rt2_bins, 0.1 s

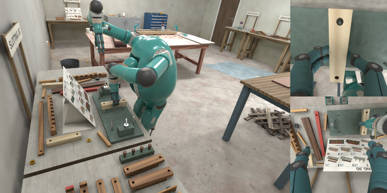R 371 5 400, 0 0 -100, 0 100 0, 126, tips 0 -75 146, 12 74 147, -12 74 147. L 330 194 90, -1 2 -100, 0 -100 -2, 31, tips 0 23 145, 12 -25 146, -12 -24 146. Base. Camera 603 1140 721, -40 -76 -51, -90 42 8

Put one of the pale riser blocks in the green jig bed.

0 128 128 128 128 128 128 0 128 128 128 128 128 128 128 128 128 128 128 128 128 128 128 223 128 129 129 128 128 128 128 129 128 128 128 128
